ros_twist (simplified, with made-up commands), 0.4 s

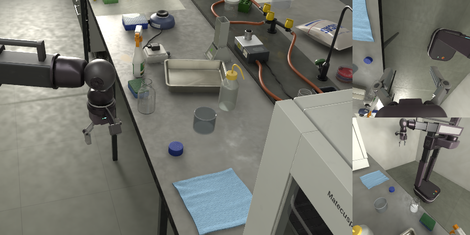R -203 -653 1213, 0 0 -100, -23 97 0, 70. Camera -1069 -530 1979, 73 -27 -62, -30 -95 6

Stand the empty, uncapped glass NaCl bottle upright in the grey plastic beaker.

twist: {linear: {x: 0.205, y: -0.102, z: 0.000}, angular: {x: -0.01, y: -0.01, z: 0.55}}
gripper: {position: 0.070}
